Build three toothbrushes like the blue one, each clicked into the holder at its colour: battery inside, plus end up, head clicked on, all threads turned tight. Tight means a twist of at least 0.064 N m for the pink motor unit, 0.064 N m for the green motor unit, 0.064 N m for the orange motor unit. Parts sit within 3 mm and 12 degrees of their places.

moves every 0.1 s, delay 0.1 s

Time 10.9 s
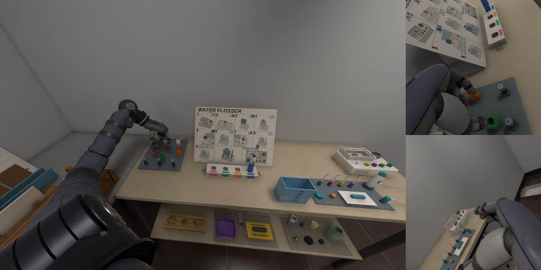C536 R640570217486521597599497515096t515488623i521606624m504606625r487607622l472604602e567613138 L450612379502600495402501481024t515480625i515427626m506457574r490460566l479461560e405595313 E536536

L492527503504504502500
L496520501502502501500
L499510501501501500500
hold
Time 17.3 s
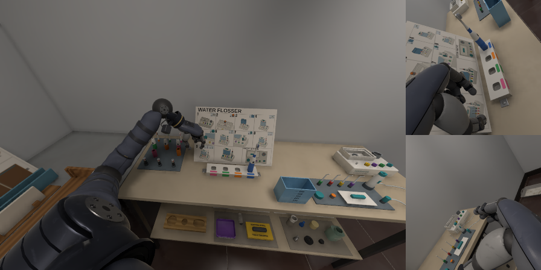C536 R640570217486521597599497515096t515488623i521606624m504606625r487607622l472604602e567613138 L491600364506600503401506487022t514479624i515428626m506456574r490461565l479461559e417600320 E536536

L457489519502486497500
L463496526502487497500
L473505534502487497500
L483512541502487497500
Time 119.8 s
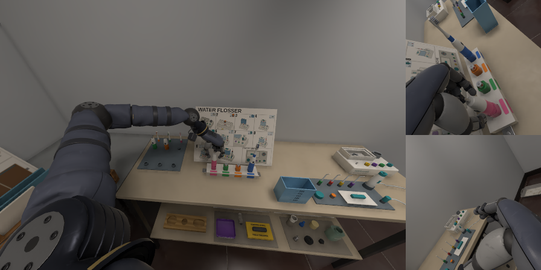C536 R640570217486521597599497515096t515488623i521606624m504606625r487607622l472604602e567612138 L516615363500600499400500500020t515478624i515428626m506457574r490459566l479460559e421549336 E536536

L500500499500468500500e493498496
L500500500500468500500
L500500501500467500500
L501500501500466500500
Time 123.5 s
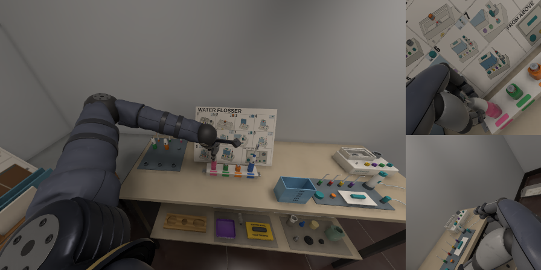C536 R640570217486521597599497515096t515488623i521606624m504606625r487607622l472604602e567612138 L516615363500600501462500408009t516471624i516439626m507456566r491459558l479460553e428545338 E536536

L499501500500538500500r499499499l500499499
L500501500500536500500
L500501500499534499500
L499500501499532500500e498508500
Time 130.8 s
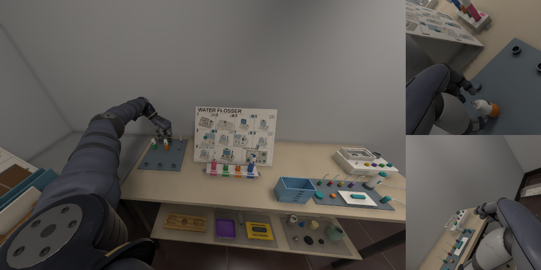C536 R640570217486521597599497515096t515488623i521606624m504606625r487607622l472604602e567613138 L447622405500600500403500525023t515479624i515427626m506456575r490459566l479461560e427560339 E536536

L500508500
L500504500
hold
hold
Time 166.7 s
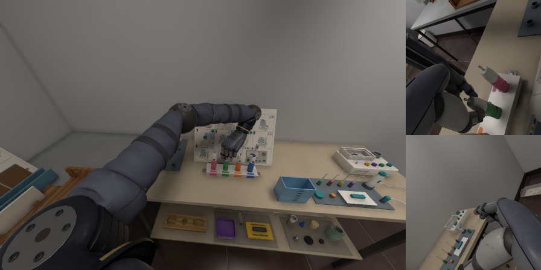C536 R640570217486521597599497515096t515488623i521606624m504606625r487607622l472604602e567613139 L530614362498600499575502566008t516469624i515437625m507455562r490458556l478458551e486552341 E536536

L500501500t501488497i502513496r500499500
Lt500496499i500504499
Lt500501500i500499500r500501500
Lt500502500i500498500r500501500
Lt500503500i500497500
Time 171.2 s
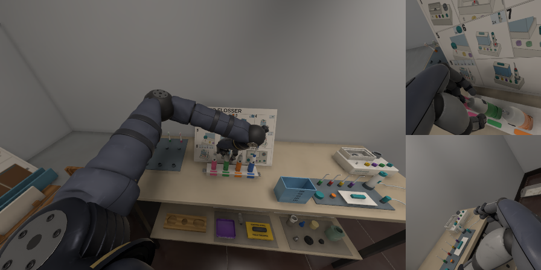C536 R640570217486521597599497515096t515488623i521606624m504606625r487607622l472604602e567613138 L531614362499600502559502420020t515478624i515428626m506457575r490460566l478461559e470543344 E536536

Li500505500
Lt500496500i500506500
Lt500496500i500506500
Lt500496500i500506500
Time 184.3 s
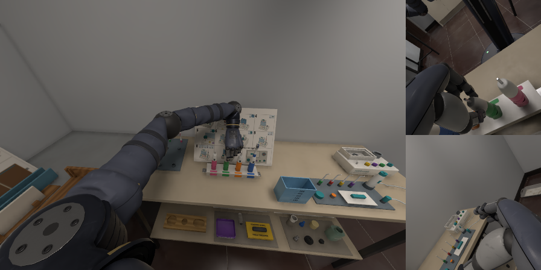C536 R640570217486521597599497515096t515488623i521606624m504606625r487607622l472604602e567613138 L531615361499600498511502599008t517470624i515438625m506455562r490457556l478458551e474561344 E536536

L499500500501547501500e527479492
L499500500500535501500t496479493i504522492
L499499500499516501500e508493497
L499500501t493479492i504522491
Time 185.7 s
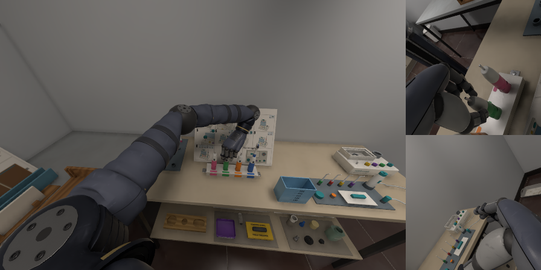C536 R640570217486521597599497515096t515488623i521606624m504606625r487607622l472604602e567613138 L531615362497600498570503571015t521473624i515432626m506456563r490457557l478458552e486554341 E536536

Lm500500506r500501506l500501503
Lt498500500m500500506r500500504l500500503
L500500500501491500500t499500500m500500502r500499503l500500502
L500500500501478500500t499500500m500500502r500500502
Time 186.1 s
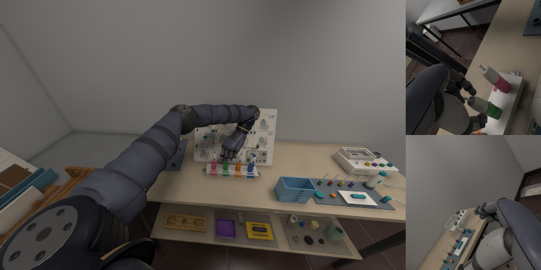C536 R640570217486521597599497515096t515488623i521606624m504606625r487607622l472604602e567613138 L531615362497600499569503572020t516478624i515428626m506456572r490460564l478460557e485554341 E536536

L500500500500466499500m500500502r500500502l501500501e485502505
L500500501500458499500l501500501
L499499501500466500500
L499500500499484500500l500501501
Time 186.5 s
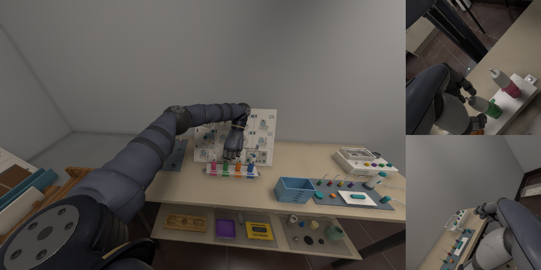C536 R640570217486521597599497515096t515488623i521606624m504606625r487607622l472604602e567613138 L531616362498600498524502597021t515478624i515428626m506457574r490459566l479460558e477556344 E536536

hold
hold
Li500501500l500500501
L499500501t500496500i500505500
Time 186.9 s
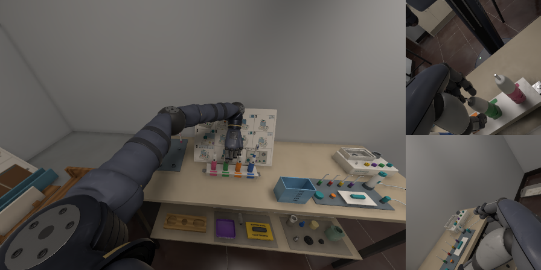C536 R640570217486521597599497515096t515488623i521606624m504606625r487607622l472604602e567613138 L531615362498600497516503599021t515478624i515428626m506457574r490460566l478461559e476556344 E536536

hold
L499500500t500496500i500506500
Lt500496500i500506500
Li500506500
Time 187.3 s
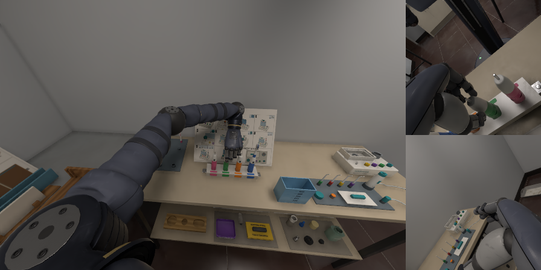C536 R640570217486521597599497515096t515488623i521606624m504606625r487607622l472604602e567613138 L530616362499600497516503599014t516474624i515434626m506457574r490459566l478461560e476556344 E536536

Lt499496500i500506500
Lt499500500i500503499
Lt501492498i502510497m500500499r500500499l501500499
Lt502483495i503518493m500500497r500500497l501500497
L500500501501502500500t502477492i504523491
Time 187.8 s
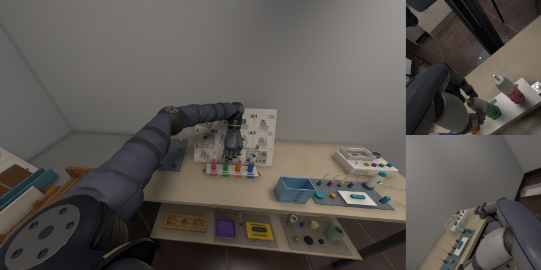C536 R640570217486521597599497515096t515488623i521606624m504606625r487607622l472604602e567613138 L530615362499600497516503599010t515472624i515437626m506456574r490459566l479461560e476556344 E536536

L500499501501514500500t502479493m500500497r500500497l501500497
L501499500500527500500t502478493i504523491m500500497r500500497l500500498
L501500500500538500500m500500497l500500498e522494493
L500499500500541500500t498479493m500500497r500500497l500500498
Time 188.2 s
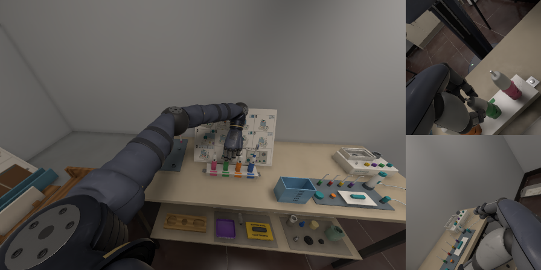C536 R640570217486521597599497515096t515488623i521606624m504606625r487607622l472604602e567613138 L531615362499600498537502593008t518470624i515438625m507456570r490460562l479461556e481556343 E536536

L499499500500527501500t494480493m500500497l500499498
Lm500500497r500499497l500499498
Lt489481493i504524491m500500497l500499498
hold
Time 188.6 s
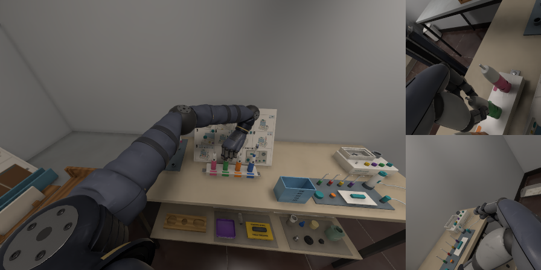C536 R640570217486521597599497515096t515488623i521606624m504606625r487607622l472604602e567613138 L530615362498600499570502572007t523469624i515438625m507456567r491459559l479460553e485554341 E536536

Lt493485495i503518493m500500498
L501500500500501500500t498495499i501506498m500500501
Lt501501500i500499500r500500501l500500501
Lt501502500i500498500
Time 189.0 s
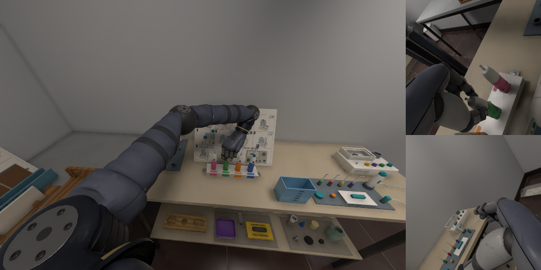C536 R640570217486521597599497515096t515488623i521606624m504606625r487607622l472604602e567613138 L531615362498600499570503572007t522469624i515438626m507456565r491459557l479459552e486554341 E536536

Lt500503500i500497500
Lt499504500i500497500
Lt496506500i500493499m500500502r500500502l501501502
Lt494505500r499500504l500501504
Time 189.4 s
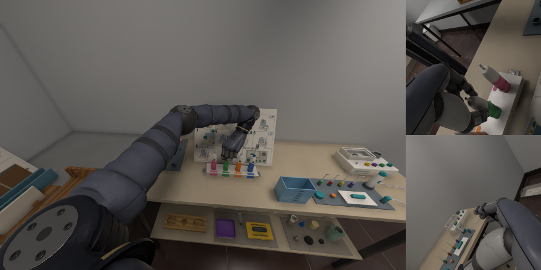C536 R640570217486521597599497515096t515488623i521606624m504606625r487607622l472604602e567613138 L531615362498600499570503571012t523472624i515434626m507456566r491459558l478459553e486554341 E536536

Lt494503500i500496500l500501504
Lt496501500m499500506r499500504l500501504
L500498500t497501500r500500502
L499489500m500500505r500500502e500487499
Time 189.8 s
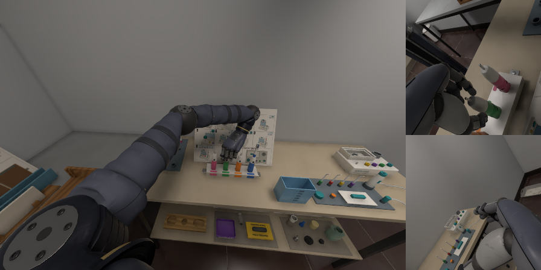C536 R640570217486521597599497515096t515488623i521606624m504606625r487607622l472604602e567613138 L531615362498600499570502571020t517477624i515428625m507456569r490459563l478461558e486554341 E536536

L499479500t499500500i500501500m500500502r500500502e501478498
L500473499e501476497
L499474498500498500500e499475496
L490481494500492500500l500500501e486479501
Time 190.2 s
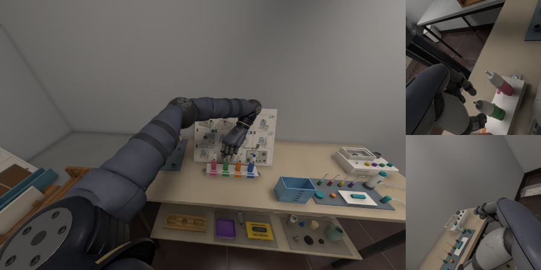C536 R640570217486521597599497515096t515488623i521606624m504606625r487607622l472604602e567613138 L531607362498600499570502571020t515477624i515429626m506456574r490459565l478461559e486546340 E536536

L480487491501484501500e469486506
L467491493502475502500e454490509
L458493497502467502500l501500500e444491508
L454495503501461503500r500501500e439496504
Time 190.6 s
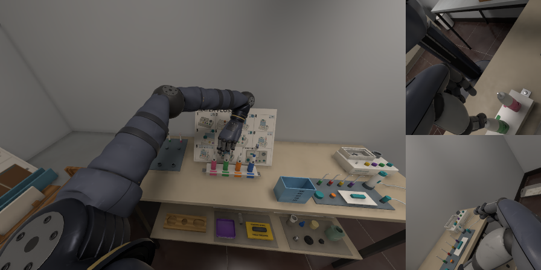C536 R640570217486521597599497515096t515488623i521606624m504606625r487607622l472604602e567613138 L522601359496600501552502586020t515477624i515429626m506456574r490459566l478461560e474539342 E536536

L453497507501458504500e439499500
L456500510500457504500e440505496
L459502513500456504500e442512493
L460503515499456504500e445513489
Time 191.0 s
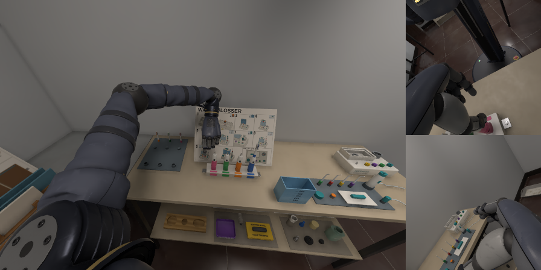C536 R640570217486521597599497515096t515488623i521606624m504606625r487607622l472604602e567613138 L500599362491600497483501599020t515477624i515429626m506456574r490460566l479461560e441540341 E536536

L461503515499456504500e448514486
L463503515499456503500e449516482
L465504516498457503500e454514479
L466504517498457503500e458513477
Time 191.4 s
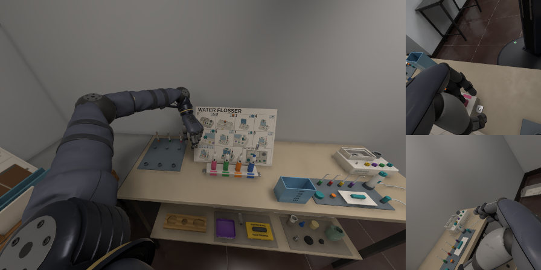C536 R640570217486521597599497515096t515488623i521606624m504606625r487607622l472604602e567613138 L485601367490599490431500572020t515477624i515429626m506456574r490460566l479461560e423545336 E536536

L466505517498456502500e459513474
L466505518497456501500e463515474
L466506518497457501500e467517473
L467507518497457500500e469518471
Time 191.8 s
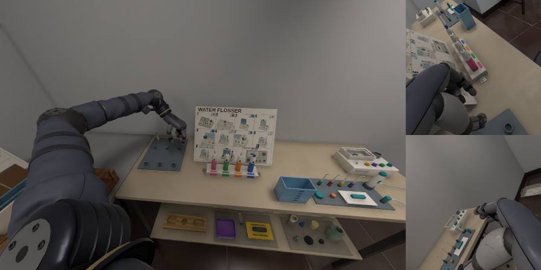C536 R640570217486521597599497515096t515488623i521606624m504606625r487607622l472604602e567613138 L470603375497598481401500513020t515477624i515429626m506456574r490460566l479461560e406551325 E536536

L468507519497456499500
L468508520497456499500
L468508520498457499500
L468509521498456498500
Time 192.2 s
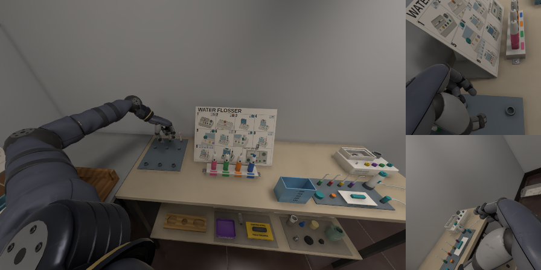C536 R640570217486521597599497515096t515488623i521606624m504606625r487607622l472604602e567613138 L456606383512597479414499448020t515477624i515429626m506456574r490460566l479461560e394559313 E536536

L469510522498456498500e487514477
L469511523499456497500e491511484
L470512525500456497500e494505489
L470514527500456497500e498501496
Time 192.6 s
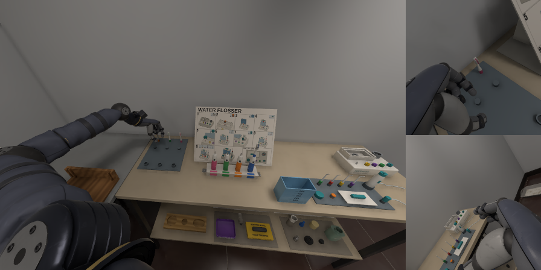C536 R640570217486521597599497515096t515488623i521606624m504606625r487607622l472604602e567613138 L442610394527596490465500406020t515477624i515429626m506456574r490460566l479461560e388565303 E536536

L472515529500457497500e502496504
L475517531500460497500e507491513
L479518531501464498500e513490522
L484518530501469499500
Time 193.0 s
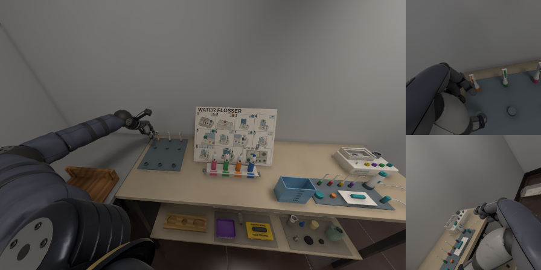C536 R640570217486521597599497515096t515488623i521606624m504606625r487607622l472604602e567613138 L430617407533594509528499404020t515477624i515429626m506456574r490460566l479461560e389563305 E536536

L490516527501475499500
L496514520501483500500
L500512514501490500500
L501507507500495500500
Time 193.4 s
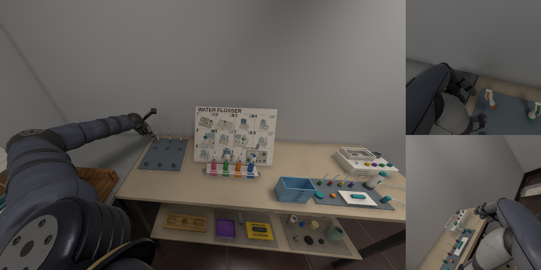C536 R640570217486521597599497515096t515488623i521606624m504606625r487607622l472604602e567613138 L425624419529593523561500421020t515477624i515429626m506456574r490460566l479461560e396559315 E536536

hold
hold
L503506502t500496500i500504500
L506512505t500495499i500506499
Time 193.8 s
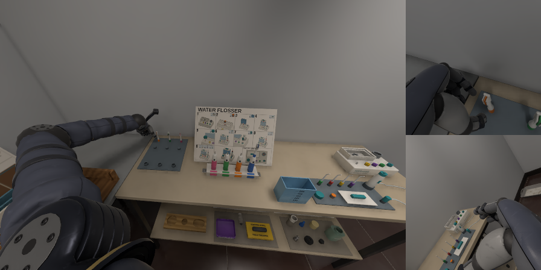C536 R640570217486521597599497515096t515488623i521606624m504606625r487607622l472604602e567613138 L425626420528593524565500424020t515477624i515429626m506456574r490460566l479461560e398558318 E536536

L507514506t500498500i500503500e509502509
Re502502500 L506513506t500495499i500506499l500500499e508504508
L505510504501500500500t501487497i502513496m500500497r500500497l500500498e508501507
L504507502t500499500i500503500m500500501r500499500l500499500e506498505
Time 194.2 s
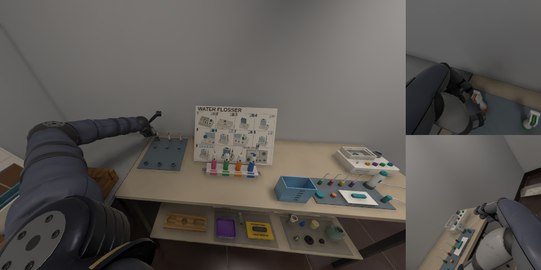C536 R640569217486521597599497515096t515488623i521606624m504606625r487607622l472604602e568612138 L427630423528593524565500424013t515473624i515434625m506456574r490460566l479461560e402558322 E536536

L502503501t499504501i499495501m500500501r500500501l500500501e504500502
Lr500500502e500501500
hold
hold
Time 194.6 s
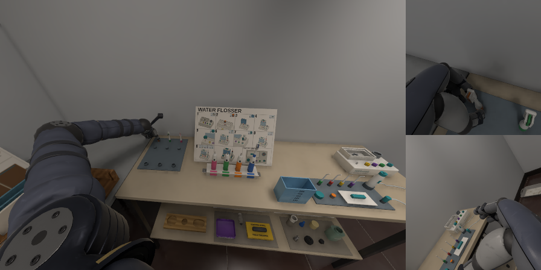C536 R640570217486521597599497515096t515488623i521606624m504606625r487607622l472604602e567613138 L428633424528593525565500424012t515472624i515435625m506456574r490460566l478461560e403558323 E536536

L500500500t500495500i500503500
Li500504500
Li500504500
Lt500496500i500504500
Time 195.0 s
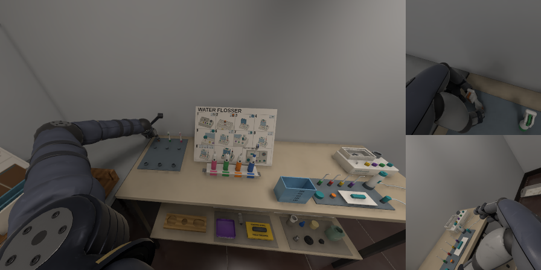C536 R640570217486521597599497515096t515488623i521606624m504606625r487607622l472604602e567613138 L428633424528593525565500424008t515469624i515436625m506456574r490460566l478461560e403558323 E536536

Lt500497500i500504500
Lt500497500i500504500
Lt500497500i501505500
Lt500496500i501505500
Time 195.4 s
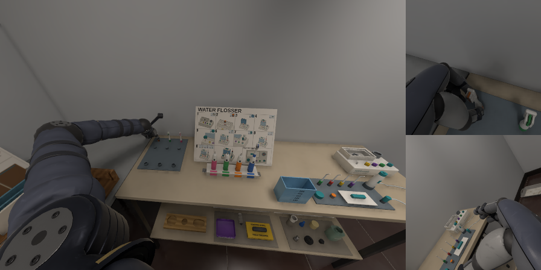C536 R640570217486521597599497515096t515488623i521606624m504606625r487607622l472604602e567613138 L428633424528593525565500424002t515465624i516441625m506456574r490460566l478461560e403558323 E536536

Li501505500
Lt500497499i500503499r500500499
Lt501493498i501507497m500500497r500500497l501500498
Lt501492497i501508496
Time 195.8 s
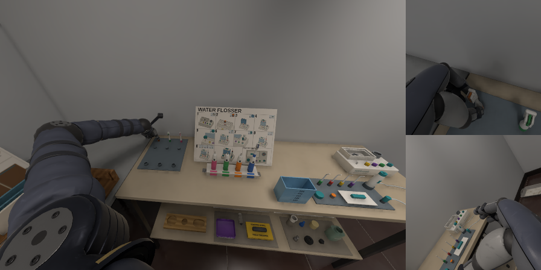C536 R640570217486521597599497515096t515488623i521606624m504606625r487607622l472604602e567613138 L428633424528593525565500424000t515465625i516443626m506456574r490460566l478461560e403558323 E536536

Lt501491497i502509497m500500497r500500497l501499497
Lt501491497m500500497r500500497l501499497
L500499500i501508498m500500497r500500497
L500493500i501509497m500500497r500500497l500500498
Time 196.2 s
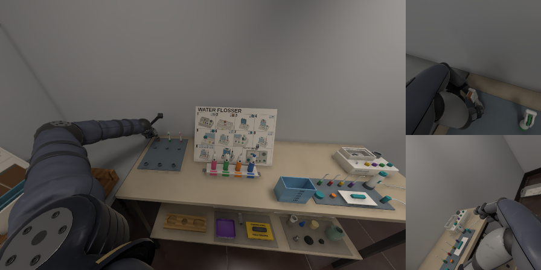C536 R640570217486521597599497515096t515488623i521606624m504606625r487607622l472604602e567613138 L428633424528593525565500424000t515464624i517444625m506456570r490460562l479460556e403558323 E536536

L501486499m500500497r500500497l500500498
L507480496
L514476492m500500497r500499497l500499498
L524473487
